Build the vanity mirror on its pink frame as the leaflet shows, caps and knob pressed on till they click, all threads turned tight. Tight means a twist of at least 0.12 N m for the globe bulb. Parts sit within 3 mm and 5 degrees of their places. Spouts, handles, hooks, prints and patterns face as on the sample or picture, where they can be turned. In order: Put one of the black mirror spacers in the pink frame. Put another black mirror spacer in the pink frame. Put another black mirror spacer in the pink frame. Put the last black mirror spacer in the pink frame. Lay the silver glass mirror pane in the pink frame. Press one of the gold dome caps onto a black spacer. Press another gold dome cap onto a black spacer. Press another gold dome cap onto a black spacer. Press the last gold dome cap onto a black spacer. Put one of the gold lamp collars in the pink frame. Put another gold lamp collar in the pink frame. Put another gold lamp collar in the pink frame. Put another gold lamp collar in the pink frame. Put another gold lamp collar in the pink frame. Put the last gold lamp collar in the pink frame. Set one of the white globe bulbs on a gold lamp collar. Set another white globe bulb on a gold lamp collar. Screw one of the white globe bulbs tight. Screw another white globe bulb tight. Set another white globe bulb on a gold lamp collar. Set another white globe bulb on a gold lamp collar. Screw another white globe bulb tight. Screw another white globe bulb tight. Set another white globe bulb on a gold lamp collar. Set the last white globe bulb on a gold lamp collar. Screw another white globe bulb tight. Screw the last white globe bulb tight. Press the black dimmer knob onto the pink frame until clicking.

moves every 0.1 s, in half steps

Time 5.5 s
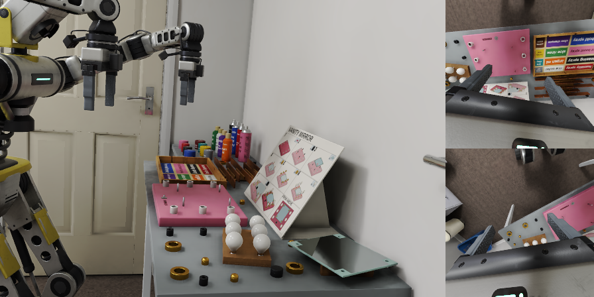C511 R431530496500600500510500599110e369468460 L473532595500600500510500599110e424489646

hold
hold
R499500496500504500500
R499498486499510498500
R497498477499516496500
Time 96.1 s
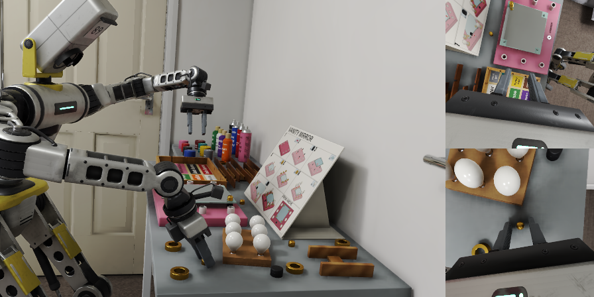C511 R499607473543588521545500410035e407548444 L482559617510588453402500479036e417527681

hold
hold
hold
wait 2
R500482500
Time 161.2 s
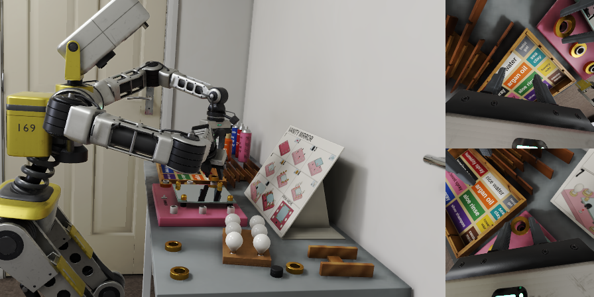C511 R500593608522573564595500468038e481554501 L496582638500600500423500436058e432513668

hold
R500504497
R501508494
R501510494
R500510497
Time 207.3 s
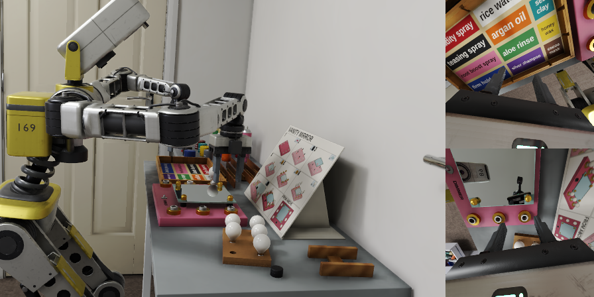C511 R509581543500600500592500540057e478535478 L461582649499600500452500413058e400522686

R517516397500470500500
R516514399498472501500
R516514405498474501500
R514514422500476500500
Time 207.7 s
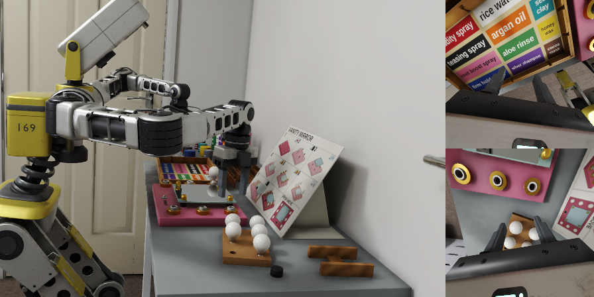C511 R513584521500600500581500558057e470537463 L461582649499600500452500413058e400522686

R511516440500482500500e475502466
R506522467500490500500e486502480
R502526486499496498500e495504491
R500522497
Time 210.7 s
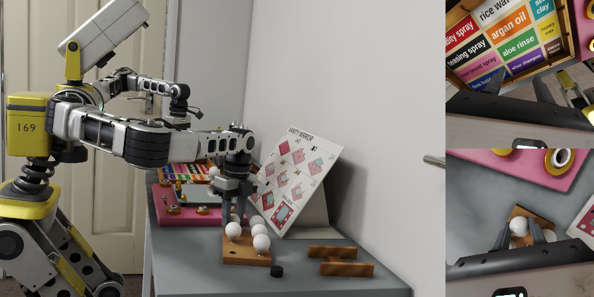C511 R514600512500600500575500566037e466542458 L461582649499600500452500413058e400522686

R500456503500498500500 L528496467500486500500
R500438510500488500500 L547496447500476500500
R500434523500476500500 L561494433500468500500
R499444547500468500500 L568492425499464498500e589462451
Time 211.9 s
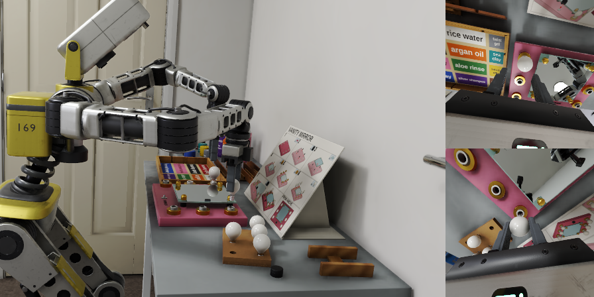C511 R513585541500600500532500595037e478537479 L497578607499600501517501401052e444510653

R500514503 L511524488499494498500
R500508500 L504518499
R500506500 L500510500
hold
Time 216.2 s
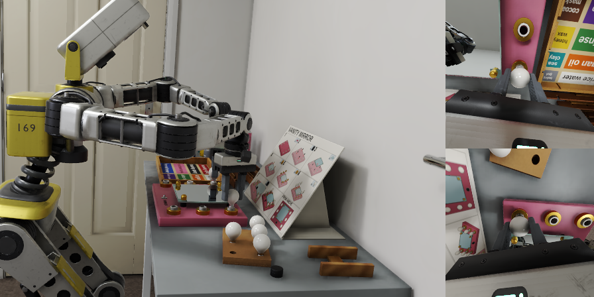C511 R513592541500600500408500461037e478541478 L499592606500600500501500600037e448526655

R500502500498608501500 L500500500500590500500
R500502500500590500500 L500500500500574500500
R500502500500568500500 L500500500500554500500
R500502500500538500500 L500500500500530500500
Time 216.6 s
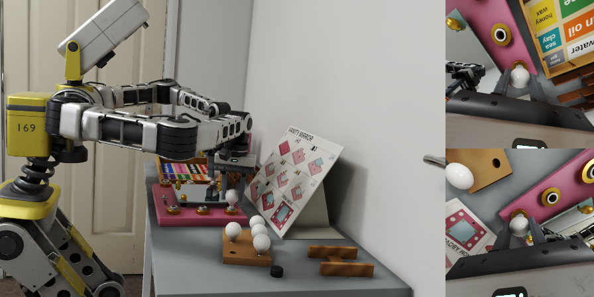C511 R513592541500600500402500520037e478541479 L499592606500600500548500588037e448528656

hold
hold
R500502500500454500511 L500500500500458500511e499488498
R500502500500408500500 L500500500500418500500
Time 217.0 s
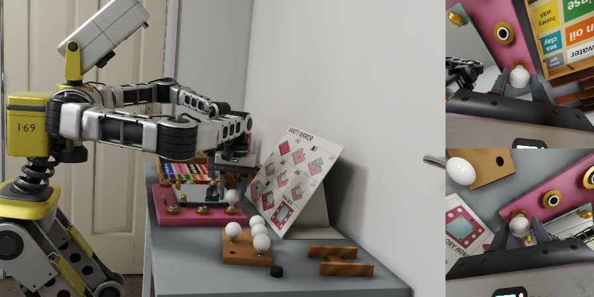C511 R513592541500600500400500509047e478541479 L499592606500600500539500592043e448527655

R500500500500390500500 L500500500500398500500
R500498500500390500500 L500500500500392500500
R500498500500388500500 L500500500500390500500
R500500500500388500500 L500500500500390500500
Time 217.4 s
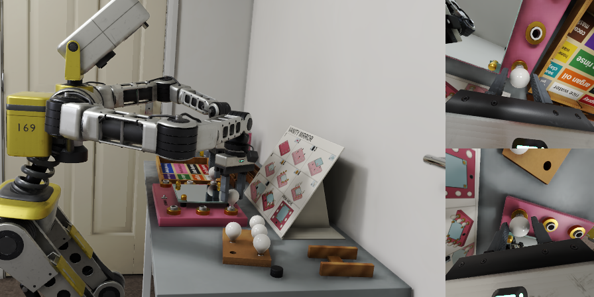C511 R513592541500600500433500426048e478541479 L499592606500600500454500589048e448526655

R500500500500388500500e500492500 L500500500500388500500e501484494
R500500500500388500500 L500500500500388500500
R500500500500390500500 L500500500500388500500
R500500500500390500500 L500502500500390500500
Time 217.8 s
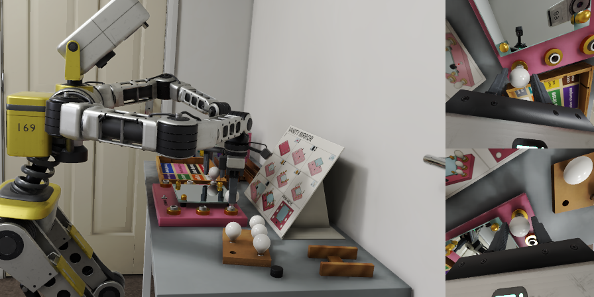C511 R513592541500600500509500400048e478540479 L499592606500600500403500525048e448523654

R500500500500388500500 L500500500502390499500
R500500500501388502500 L500498500502388499500
R500500500501390502500 L500500500500388500500e499486496
R500500500500390500500 L500500500500388500500
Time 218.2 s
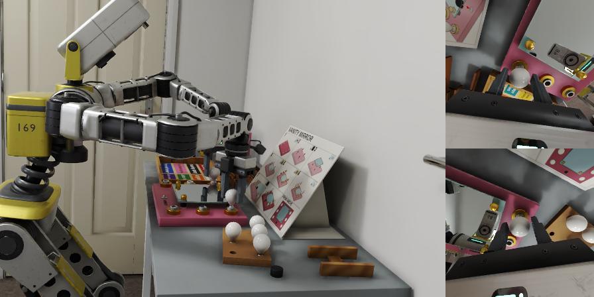C511 R513592541499600500580500440048e478541479 L499592606500600500416500445048e448521654

R500500500500388500500 L500500500500390500500
R500500500500388500500 L500500500500390500500
R501500502500388500500 L500500500500388500500e499482493
R500500500500390500500 L500500500500388500500
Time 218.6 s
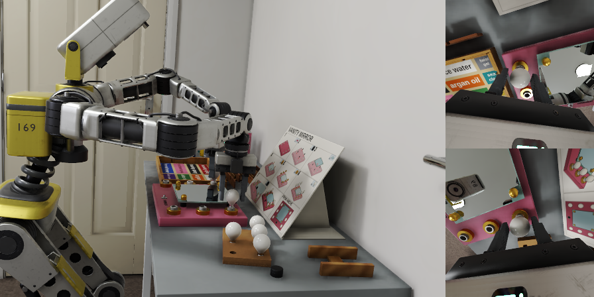C511 R513592541500600499598500519048e478540479 L499592606500600500484500401048e448518652

R500500500500390500500 L500500500500390500500
R500500500501388502500 L500500500500390500500
R500500500501388502500 L500500500502388499500
R500500500500390500500 L500500500502388499500e499476486
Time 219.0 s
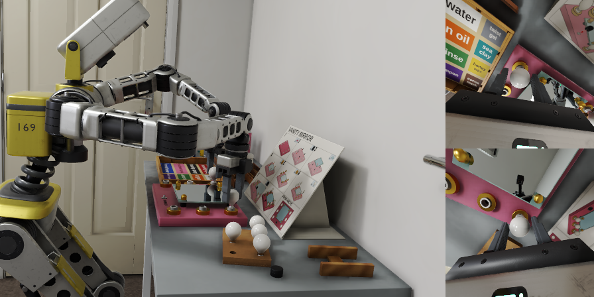C511 R513592541500600500553500585048e478540479 L499592606500600500562500421048e447515651

R500500500500390500500e500494500 L500500500500390500500
R500498500500388500500 L500498500500390500500
R500500500500388500500 L500500500500388500500
R500502500500388500500 L500502500500390500500
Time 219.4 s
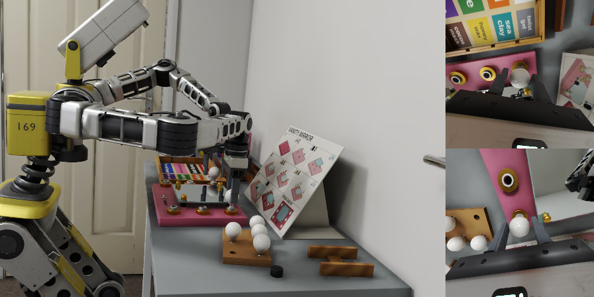C511 R513592541500600500473500596048e478540479 L499592606500600500600500492048e447510648

R500500500500390500500 L500500500500394500500
R500500500500398500500 L500498500500406500500
R500500500500436500500 L500500500500444500500
R500500500500476500500 L500500500500480500500
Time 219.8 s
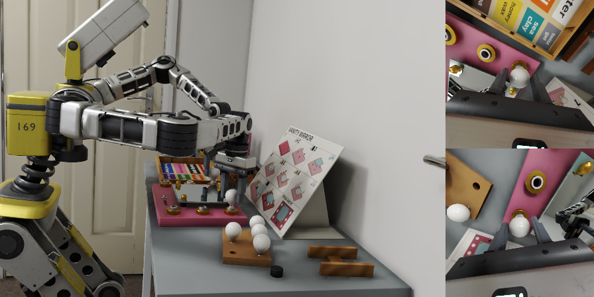C511 R513592541500600500424500564048e478540478 L499592606500600500589500545048e447507646

hold
hold
R500500500500544500488 L500500500500538500488
R500500500500588500500 L500500500500576500500
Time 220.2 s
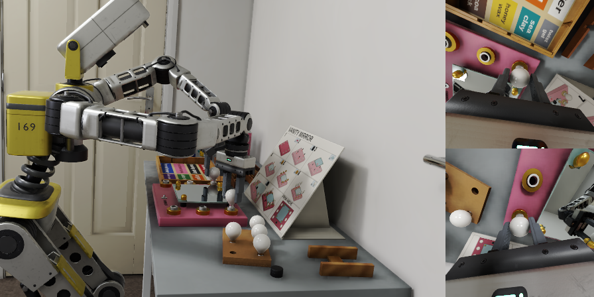C511 R513592541500600500439500579037e478540478 L499592606500600500596500528037e447508646

R500500500500606500500 L500502500500598500500
R500500500500610500500e500496500 L500502500500606500497e501512507
R500500500500612500500 L500502500500610500500
R500500500500612500500 L500502500500612500500
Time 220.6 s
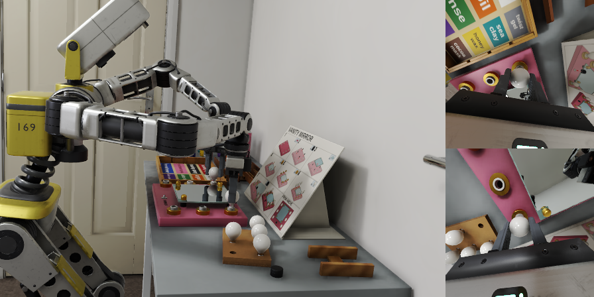C511 R513592541500600500516500599037e478540478 L499592606500600500588500452036e447511648

R500500500500612500500 L500502500500612500496
R500500500500612500500 L500502500500610500509
R500500500500610500500 L500502500498610501500
R500500500500610500500 L500502500500612500500
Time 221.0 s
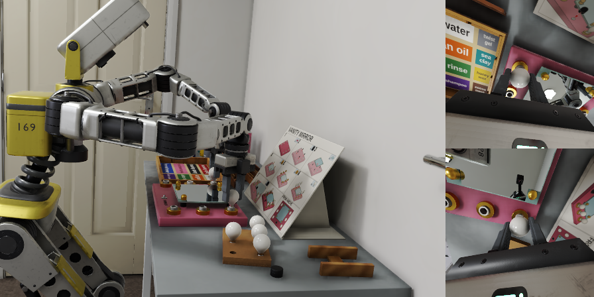C511 R513593541500600500584500555037e478540479 L499592606500600500524500403037e448516651

R500500500500612500500 L500502500500612500500
R500500500500612500500e501496502 L498502501500610500500
R500500500500612500500 L498502501500610500500
R500500500500612500500 L500502500501612502500
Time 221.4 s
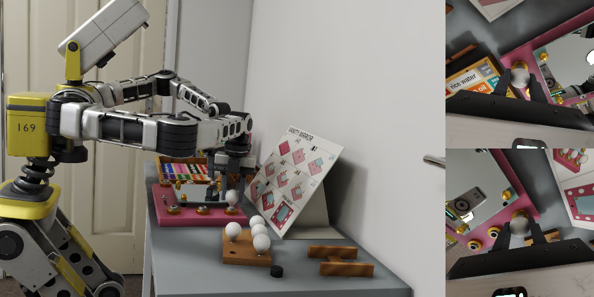C511 R513593541500600500597500475037e478540478 L499592606500600500444500417037e448520653

R500500500500610500500 L500502500501612502500e501510502
R500500500500610500500 L498502501498612501500
R500500500500612500500 L498502501498612501500
R500500500500612500500 L498502501500610500500
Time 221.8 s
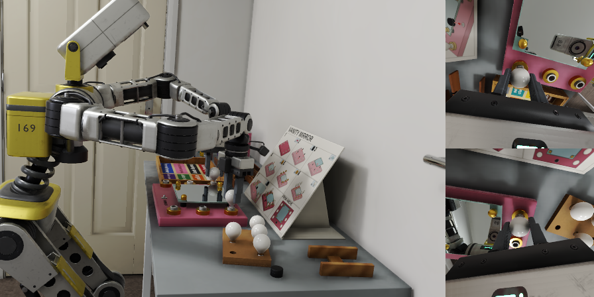C511 R513593541500600500556500417037e478541478 L499592606500600500403500475037e448522654

R500500500500610500500e500496500 L500502500500610500500e501508502
R500500500500610500500 L500502500501612502500
R500500500500612500500 L500502500500612500500
R500500500500612500500 L500502500498610501500
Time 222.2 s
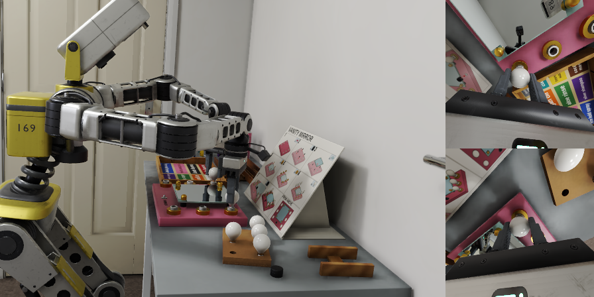C511 R513593541500600500477500403037e478541478 L499592606500600500416500555037e448525655

R500500500500612500500 L500502500500610503500
R500500500500612500500 L500502500500612500500e500506503
R500500500500610500500 L500502500500612500500
R500500500500610500500 L500502500500610500500
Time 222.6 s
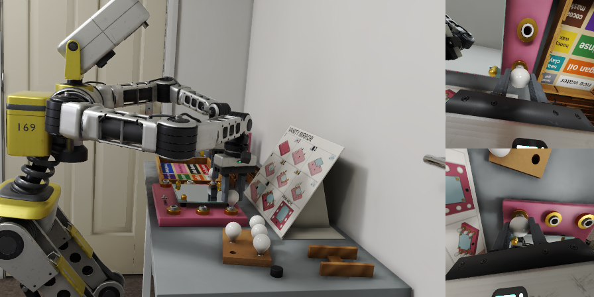C511 R513593541500600500413500452037e478541478 L499593606500600500484500599037e448527655

R500500500500610500500 L500502500500602500500
R500500500500600500500 L500502500500588500500
R500500500500562500500 L500502500500552500500
L500502500500518500500
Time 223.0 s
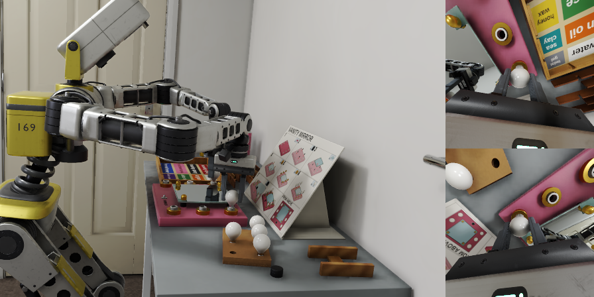C511 R513593541500600500402500518037e478542479 L499593606500600500544500590037e448528656

hold
L500500500500500500500
R500500500500492500511 L500500500500494500511
R500500500500456500500 L500500500500464500500e500492497
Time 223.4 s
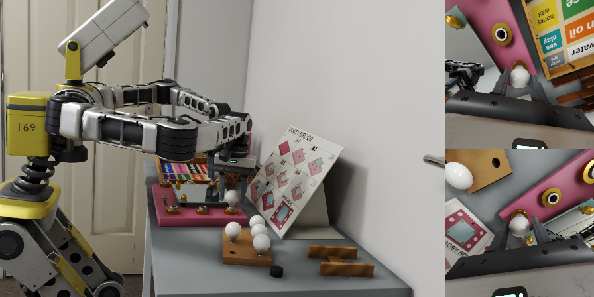C511 R513593541500600500401500516047e478542479 L499593606500600500543500590039e448528656

R500500500500418500500e501494502 L500500500500428500500
R500500500500398500500 L500500500500404500500
R500500500500390500500 L500500500500394500500
R500502500500388500500 L500500500500390500500
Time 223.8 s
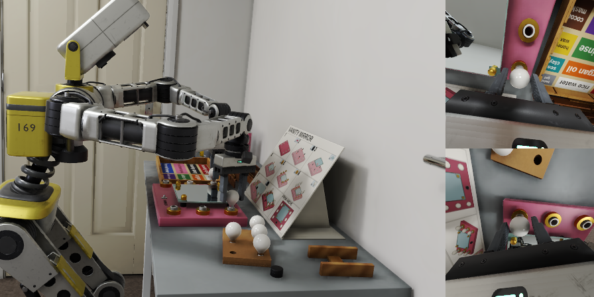C511 R513593541500600500420500440048e478541478 L499593606500600500470500595048e448527655

R500500500500388500500 L500500500500388500500e499490498
R500500500500390500500 L500500500500388500500
R500500500500390500500 L500500500500390500500
R500500500500388500500 L500500500500390500500e501484494
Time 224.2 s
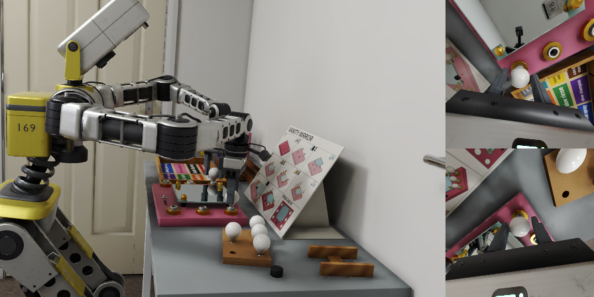C511 R513593541500600500480500402048e478541479 L499593606500600500414500551048e448525655

R500500500500388500500 L500500500500388500500
R500500500500388500500 L500500500500388500500
R500500500500390500500 L500500500502390499500
R500500500500390500500 L500500500502390499500
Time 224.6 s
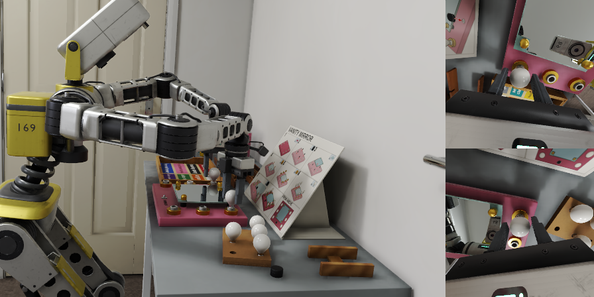C511 R513593541500600500567500426048e478541479 L499593606500600500407500462048e448522654

R500500500500388500500e500494500 L500500500500388500500
R500500500500388500500 L500500500500388500500
R500500500500388500500 L500498500500388500500
R500500500501390502500 L500500500500390500500e499486493
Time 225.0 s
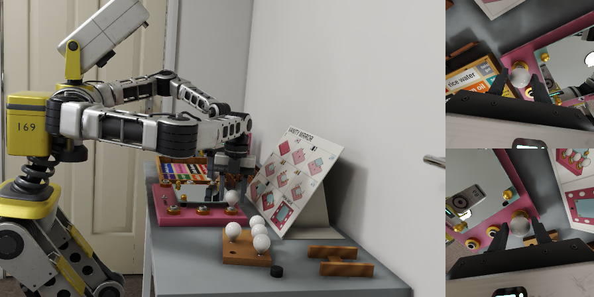C511 R513593541500600500599500489048e478540479 L499593606500600500457500410048e448520653

R500500500501390502500 L500500500500390500500
R500500500500388500500 L500500500500388500500
R500500500500388500500 L500500500500388500500e500480490
R500500500500390500500 L500500500500390500500
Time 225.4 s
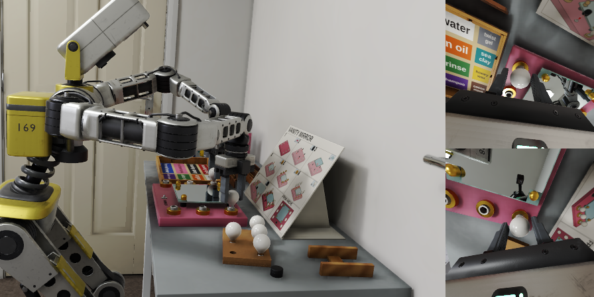C511 R513593541500600500568500574048e478541479 L499593606500600500547500411048e448516651

R500500500500390500500 L502498499502390499500
R500500500500388500500 L500500500501388502500
R500500500500388500500 L500500500500388500500
R500500500500388500500e501492502 L500500500500388500500
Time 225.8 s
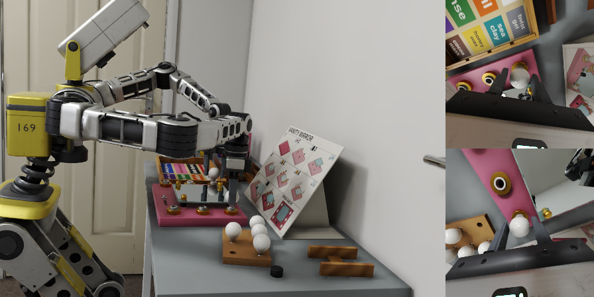C511 R513593541500600500491500600048e478541478 L499593606500600500597500475048e447513649

R500500500500390500500 L500500500500392500500
R500500500500392500500 L500500500500398500500
R500500500501400502500 L500500500500412500500e499478483
R500500500500438500500 L500500500500448500500
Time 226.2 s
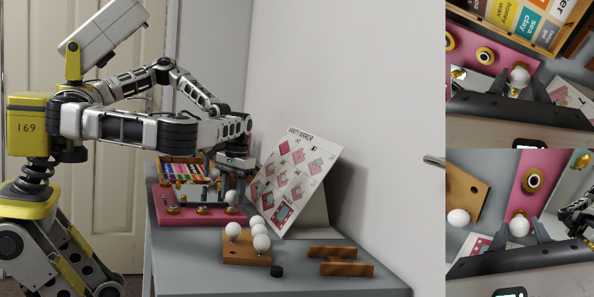C511 R513593542500600500430500571048e478540478 L499593606500600500593500538048e447509646

R502500499500478500500 L500500500500482500500
R500500500
hold
R500500500500508500488 L500500500501506502488
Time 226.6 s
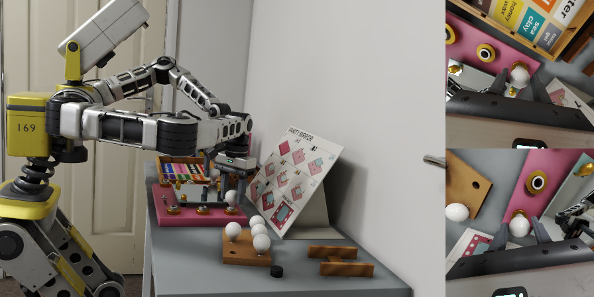C511 R513593542500600500423500564048e478540478 L499593606500600500589500545048e447508646

R500500500500544500500 L500500500500536500500
R500500500500584500500 L500500500500572500500
R500500500500604500497 L500500500500596500500
R500500500500610500500 L500500500500606500497
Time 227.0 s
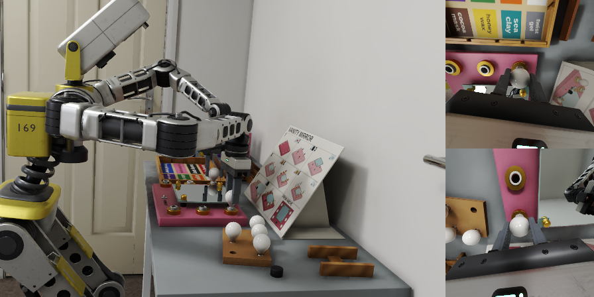C511 R513593541500600500475500597037e478540478 L499593606500600500600500491037e447511648

R500500500498612501496 L500500500500610500500
R500500500498612501509 L500500500500610500496
R500500500500612500500e501494502 L500500500498610501508
R500500500500610500500 L500500500498612501500
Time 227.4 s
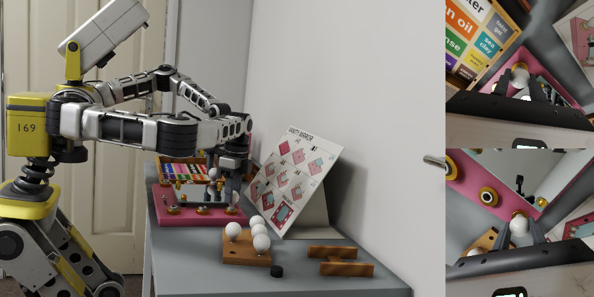C511 R513593541500600500555500583037e478540478 L499593606500600500561500421037e448515650

R500500500500610500500 L500500500500612500500
R500500500500612500500 L498500501500610500500
R500500500500612500500 L498500501498610501500e499508506
R500500500498612501500 L498500501498612501500
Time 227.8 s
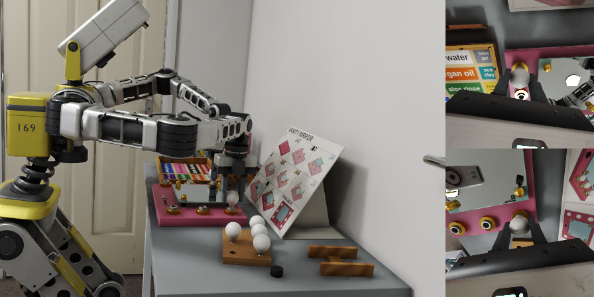C511 R513593541500600500599500516037e478540478 L499593606500600500483500402037e448518652

R500500500498612501500 L498500501500612500500
R500500500500610500500 L498500501500612500500
R500500500500610500500 L498500501498610501500
R500500500500612500500 L498500501498610501500
